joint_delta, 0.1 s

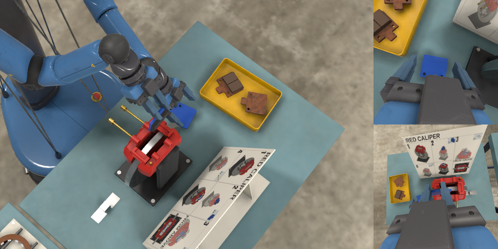R joints -31 24 114 -18 -101 17, 584 4 390, 64 2 -77, 6 -100 3, 26. L joints -14 1 82 -22 -51 38, 555 161 58, 59 15 -79, 25 -97 1, 94. Torso joints 768. Base. Camera 950 -411 1716, -20 30 -93, 77 64 4

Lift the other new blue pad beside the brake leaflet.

R527440558498544512474 L507520464516496483501 B500500500
